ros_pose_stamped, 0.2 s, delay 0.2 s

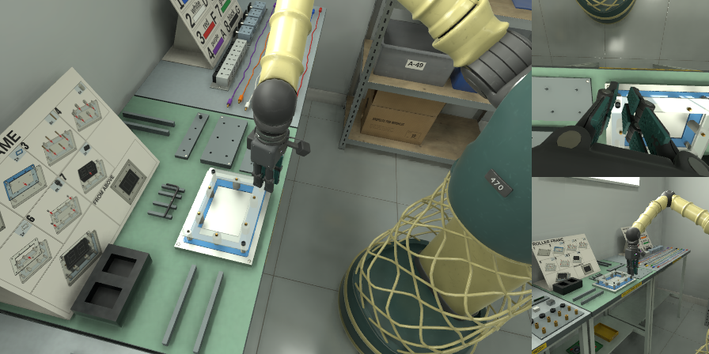R 626 -232 929, 0 0 -100, 74 67 0, 18. Base. Camera 843 234 1568, -26 -57 -77, -94 34 6
pose: {position: {x: 0.6260, y: -0.2324, z: 0.9290}, orientation: {x: -0.405, y: -0.914, z: 0.000, w: 0.001}}
gripper: {position: 0.0180}
base: {forward: 0.0000, left: 0.0000, turn_left: 0.000}

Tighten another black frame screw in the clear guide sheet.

pose: {position: {x: 0.6220, y: -0.2419, z: 0.9284}, orientation: {x: -0.006, y: -1.000, z: 0.001, w: 0.002}}
base: {forward: 0.0003, left: 0.0001, turn_left: 0.000}
